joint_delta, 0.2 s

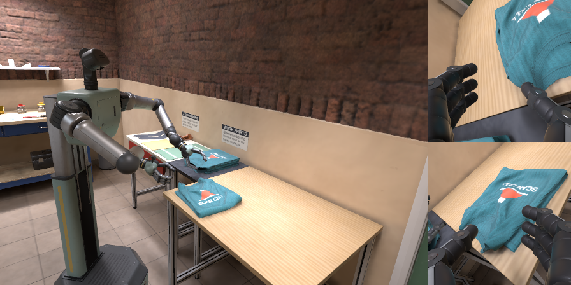R joints 61 14 -109 118 -45 -108 -98, 459 31 123, 93 8 -36, -6 -93 -36, 60, tips 0 -40 145, 23 38 147, 0 38 146, -23 38 147. L joints 66 70 -106 118 9 -26 110, 588 230 125, 79 -36 -50, -61 -34 -71, 60, tips 0 39 145, 23 -38 147, 0 -38 147, -23 -38 147. Torso joints 790. Base. Camera 861 -1264 737, -12 95 -30, 99 14 4

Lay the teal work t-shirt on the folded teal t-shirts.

R495506517504504506485502t500499500i500501500m500501500r500501500 L564496498494374516508501t500501500i500499500m500499500r500499500 B500500500
